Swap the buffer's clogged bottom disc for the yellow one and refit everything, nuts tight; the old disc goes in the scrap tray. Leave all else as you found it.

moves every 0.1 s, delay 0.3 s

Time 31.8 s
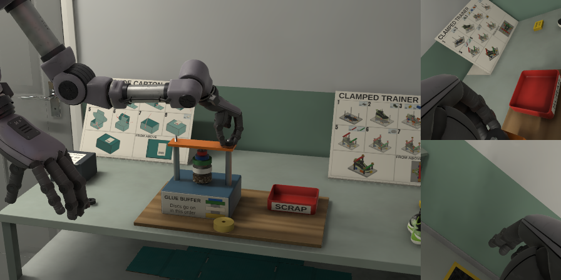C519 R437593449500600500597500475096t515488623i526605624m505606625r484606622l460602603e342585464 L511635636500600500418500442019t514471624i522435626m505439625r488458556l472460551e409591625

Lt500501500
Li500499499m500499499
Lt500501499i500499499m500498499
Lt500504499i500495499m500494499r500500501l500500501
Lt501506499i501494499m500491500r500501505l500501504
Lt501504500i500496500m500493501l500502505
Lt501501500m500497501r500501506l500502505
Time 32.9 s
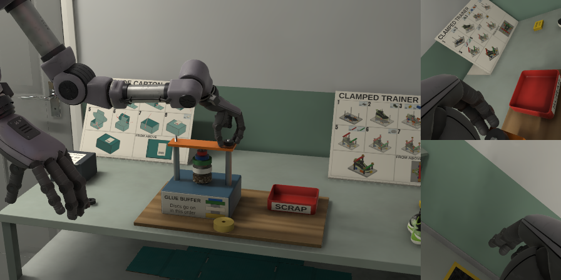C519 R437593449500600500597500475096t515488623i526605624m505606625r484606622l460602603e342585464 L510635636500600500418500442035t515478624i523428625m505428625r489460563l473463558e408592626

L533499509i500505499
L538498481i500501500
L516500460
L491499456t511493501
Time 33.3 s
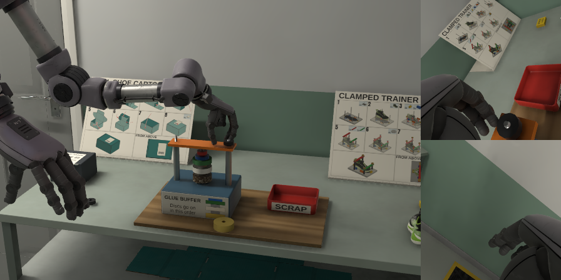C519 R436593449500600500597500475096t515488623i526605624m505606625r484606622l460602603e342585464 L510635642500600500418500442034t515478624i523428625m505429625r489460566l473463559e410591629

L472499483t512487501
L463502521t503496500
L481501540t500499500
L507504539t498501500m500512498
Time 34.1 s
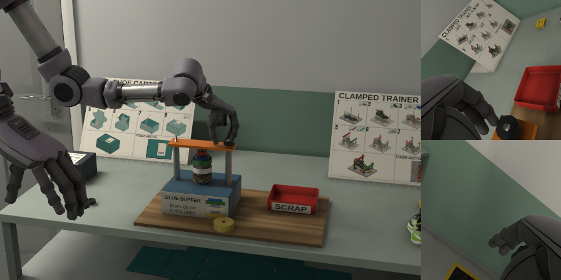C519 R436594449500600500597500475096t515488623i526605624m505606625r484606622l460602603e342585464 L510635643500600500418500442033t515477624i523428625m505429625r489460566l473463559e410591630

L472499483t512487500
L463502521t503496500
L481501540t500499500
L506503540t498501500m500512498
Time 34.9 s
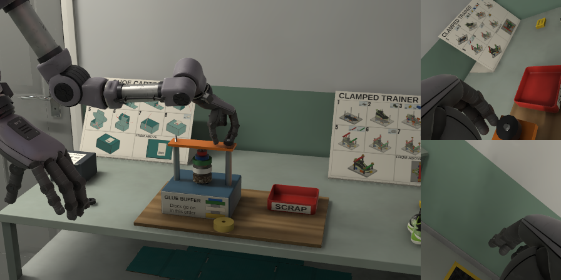C519 R436594449500600500597500475096t515488623i526605624m505606625r484606622l460602603e342585464 L510635643500600500418500442033t516477624i523428625m505429625r489460566l473463559e410591629

L472499484t512488500
L462502521t503497500
L481501541t500499500
L506504540t498501500m500513497
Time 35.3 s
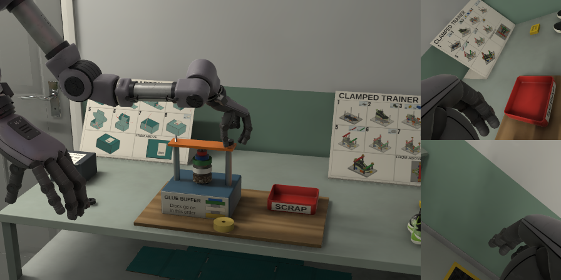C519 R437593449500600500597500475096t515488623i526605624m505606625r484606622l460602603e342585464 L512634629501600500418501443035t515478624i523429625m505426626r489460566l473463559e410591621

L528502513i499507499m500504499
L538498480i500501500m500501500
L517499460m500499501
L491498456t511493501
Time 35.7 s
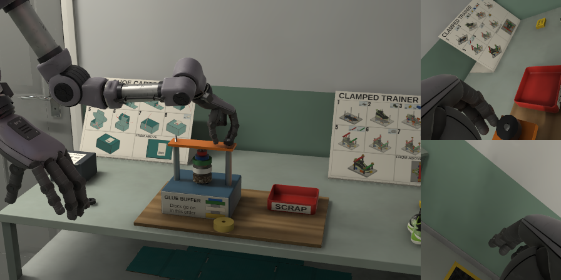C519 R436594449500600500597500475096t515488623i526605624m505606625r484606622l460602603e342585464 L510635643500600500418500442033t516477624i523429625m505430625r489460566l473463559e410591630

L472498483t512487500
L462502521t503496500
L481501541t499500500
L506504540m500512497
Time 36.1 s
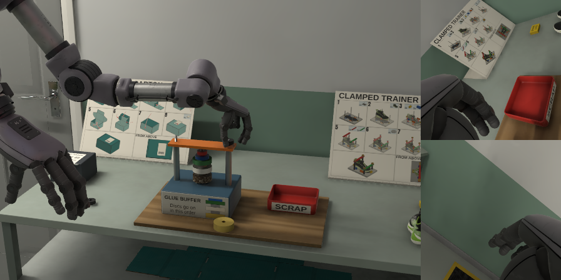C519 R437593449500600500597500475096t515488623i526605624m505606625r484606622l460602603e342585464 L513634629500600500418500442035t515479625i523429626m505429625r489460566l473463559e409591621

L528502512i499507499m500504499
L538497480i500502500m500501500
L517499461m500499500
L491498457t512493500i500499500
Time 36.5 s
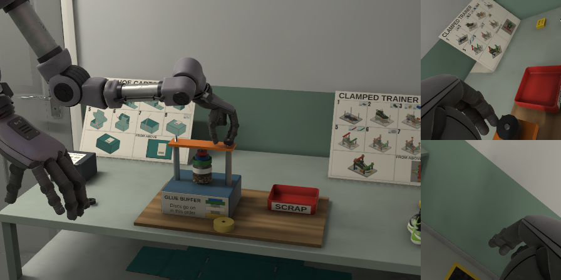C519 R436594449500600500597500475096t515488623i526605624m505606625r484606622l460602603e342585464 L510635643500600500418500442033t515477625i523428626m505429625r489460566l473463559e410591630

L472498483t512487500
L463502521t503496500
L481501541t500499500
L506503540t498501500m500512498
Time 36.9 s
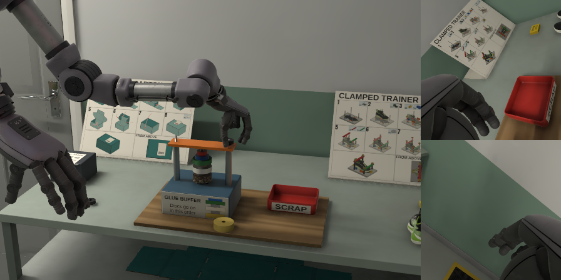C519 R437593449500600500597500475096t515488623i526605624m505606625r484606622l460602603e342585464 L514634629500600500418500442035t514479624i523429626m505429625r489460566l473463559e410591621

L528501513i499508499m500504499
L538498480i500502500m500501500
L516500460
L491498456t512494500
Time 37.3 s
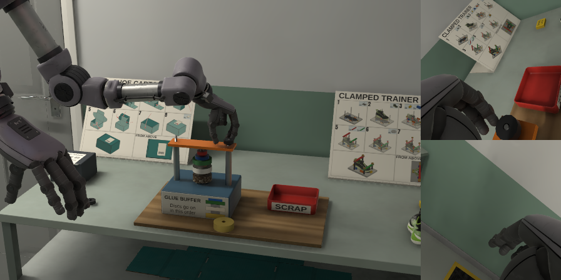C519 R436594449500600500597500475096t515488623i526605624m505606625r484606622l460602603e342585464 L510634643500600500418500442033t515477624i523428625m505429625r489460566l473463559e410591630

L472498482t513487500m500499500
L463502521t503496500
L481501541t500499500
L507504537t498501500m500510498
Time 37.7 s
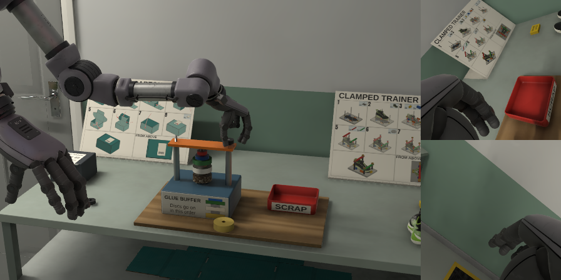C519 R437593449500600500597500475096t515488623i526605624m505606625r484606622l460602603e342585464 L513633629500600500418500443034t515479624i523429626m505430625r489460566l473463559e410591621

L530501512i499506499m500503500
L538498481t499501500i500501500m500501500
L516500461
L491498456t511494501
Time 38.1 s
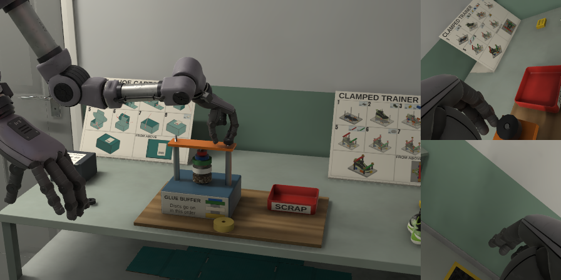C519 R436593449500600500597500475096t515488623i526605624m505606625r484606622l460602603e342585464 L510634642500600500418500442033t516477624i523429626m505429625r489460566l473463559e410591629

L472498483t511487500
L462502521t502496500
L481502540t499500500
L506504538m500510498
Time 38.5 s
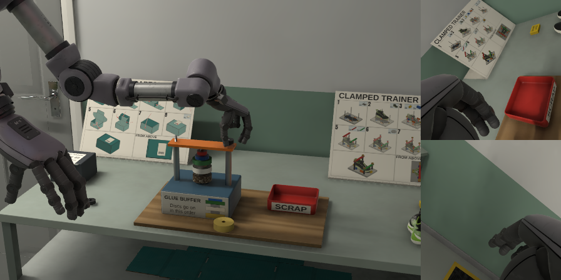C519 R437593449500600500597500475096t515488623i526605624m505606625r484606622l460602603e342585464 L514633629500600500418500442034t515479625i523429626m505429625r489460566l473463559e410591621

L530501512t499501500i500506499m500502500
L538497480i500501500
L516500461
L490499456t511494500
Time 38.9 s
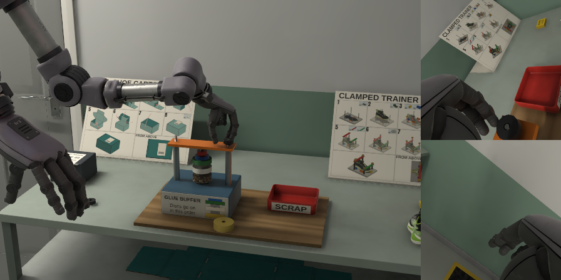C519 R437593449500600500597500475096t515488623i526605624m505606625r484606622l460602603e342585464 L512634642500600500418500442033t515477625i523429626m505430625r489460566l473463559e410591630

L471499484t510488500
L463502521t502497500
L482502540
L507504538m500510498
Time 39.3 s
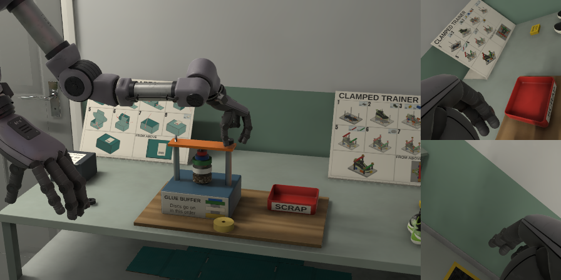C519 R437593449500600500597500475096t515488623i526605624m505606625r484606622l460602603e342585464 L513633629500600500418500442035t515479624i523429626m505429625r489460566l473463559e409591621

L520501514i500505499m500502499
L514498487
L500502475
L498501483i500499500
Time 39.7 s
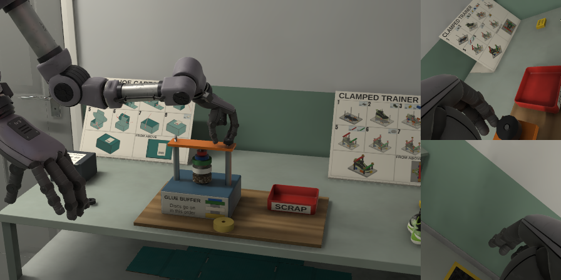C519 R436593449500600500597500475096t515488623i526605624m505606625r484606622l460602603e342585464 L510634642500600500418500442033t516477625i523429626m505429625r489460566l473463559e409591630

Li500499500
hold
hold
hold
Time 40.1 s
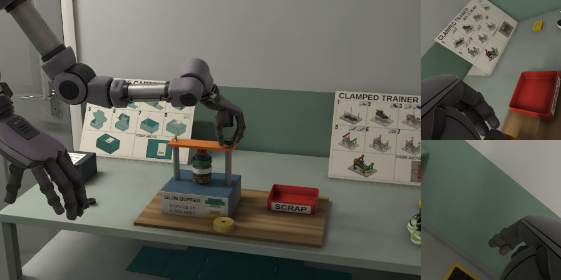C519 R437593449500600500597500475096t515488623i526605624m505606625r484606622l460602603e342585464 L512634636500600500418500442033t515478625i523429625m505429625r489460566l473463559e410591625

Lt500497500i500502500m500501500
Lt500494500i500505500m500504500
hold
Lt500494500i500505500m500504500
Lt500500499i500505500m500504500
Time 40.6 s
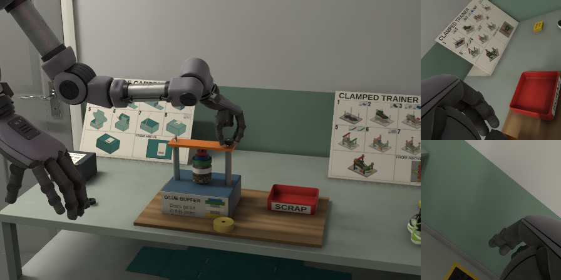C519 R437593449500600500597500475096t515488623i526605624m505606625r484606622l460602603e342585464 L512634636500600500418500442031t515476625i523430625m505430625r489460566l473463559e410591625

Li500503500m500504500
Li500500499m500502500
Lt501490498i500502499l500500499
Lt501484497i500505499m500503499r500500497l500500498
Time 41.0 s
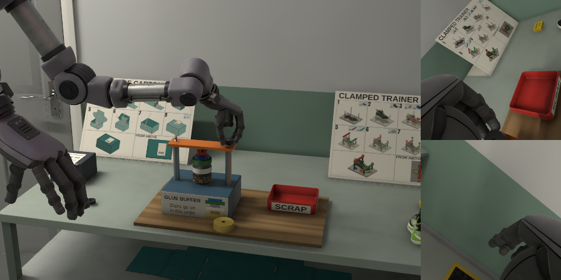C519 R437593449500600500597500475096t515488623i526605624m505606625r484606622l460602603e342585464 L512634636500600500418500442025t515474625i522434626m505434625r489460566l473463559e410591625

Lt501483497i499507499m500504498l500500497
Li499508498m500505497r500500497
L501498501t502484496i499509497m500506497r500500497l500500498
L501496501l500500498
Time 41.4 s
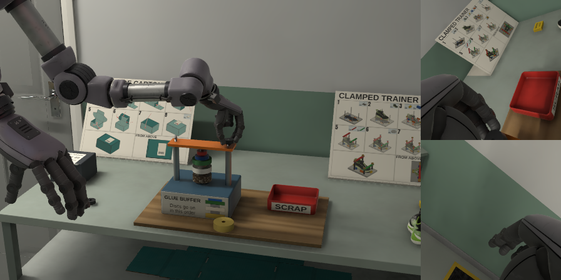C519 R437593449500600500597500475096t515488623i526605624m505606625r484606622l460602603e342585464 L512634636500600500418500442023t515472624i522434625m505435625r489460564l473463558e410591625

L501496501t502483495r500500497l500500498
Lr500500497l500500498
hold
Lr500499497l500499498
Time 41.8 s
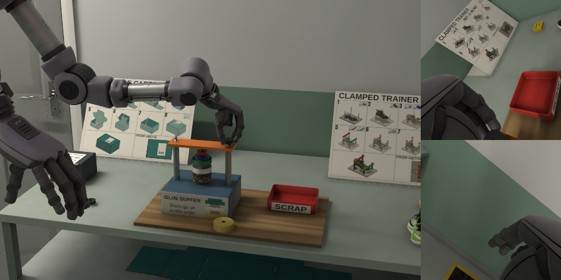C519 R437593449500600500597500475096t515488623i526605624m505606625r484606622l460602603e342585464 L512633636500600500418500442022t515472625i522435625m505435625r489460561l473463555e410591625

L500497500
L500489500
L499480501r500499499l500499498
L492471501500498500500
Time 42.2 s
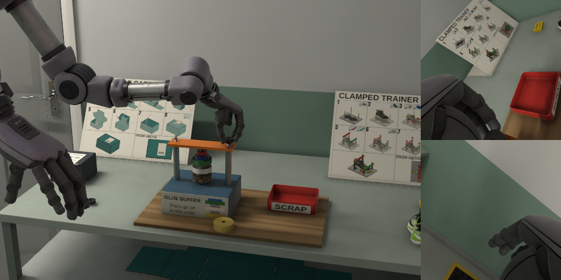C519 R437593449500600500597500475096t515488623i526605624m505606625r484606622l460602603e342585464 L512633636500600500418500442022t515472625i522435625m505435625r488459557l473462553e410591625

L480469500500497501500
L463475499500496501500
L451485499500496500500r500499499l500499500
L444497500500495501500
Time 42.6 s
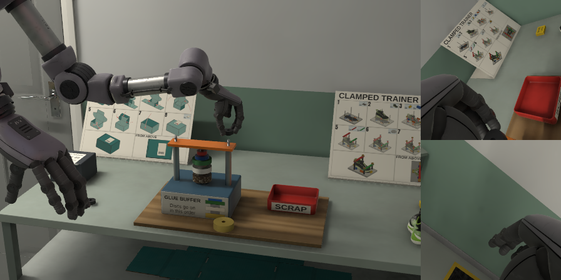C519 R437593449500600500597500475096t515488623i526605624m505606625r484606622l460602603e342585464 L508622636500600500420500440022t515471624i522435625m505435625r488458556l473461551e408592626

L441505499500495501500
L443512499500495501500
L444518500499495501500
L446523500499495501500
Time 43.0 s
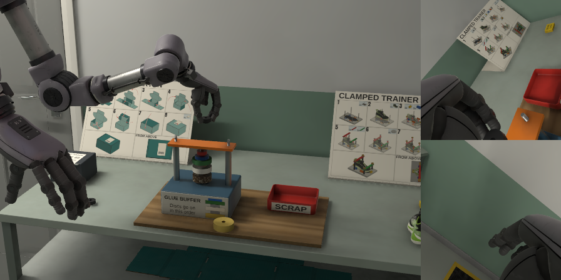C519 R437593449500600500597500475096t515488623i526605624m505606625r484606622l460602603e342585464 L487619636500600501424501435022t515471624i522435625m505435625r488457555l472460551e391599627

L448527500500495500500
L450532499500495500500
L455535500500495501500
L458539500500495501500
